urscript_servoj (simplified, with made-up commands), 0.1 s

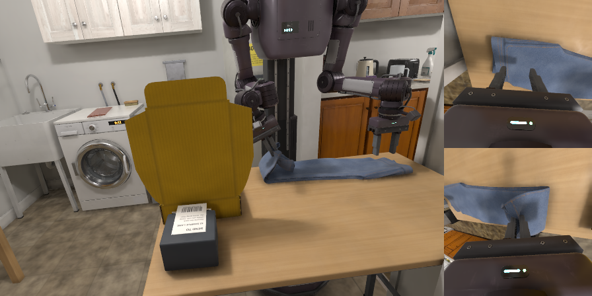R joints -16 -9 -4 111 75 -106 -67, 315 -152 100, 0 43 -90, -9 -90 -42, 6. L joints -9 -9 19 104 -68 -95 47, 364 228 75, 0 0 -100, -1 -100 0, 50. Torso joints 882. Base. Camera 1115 -391 436, -93 7 -35, 10 99 -8
right: servoj([-0.2867, -0.1529, -0.0753, 1.9436, 1.3063, -1.8533, -1.1781])
right: rq_move(241)
left: servoj([-0.1577, -0.1497, 0.3246, 1.8096, -1.1806, -1.6662, 0.8191])
left: rq_move(139)
set_torso([0.882])
set_base([0.000, 0.000, 0.0000])

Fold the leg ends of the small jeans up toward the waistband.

right: servoj([-0.2864, -0.1567, -0.0777, 1.9412, 1.3087, -1.8487, -1.1808])
right: rq_move(240)
set_base([0.000, 0.000, 0.0001])
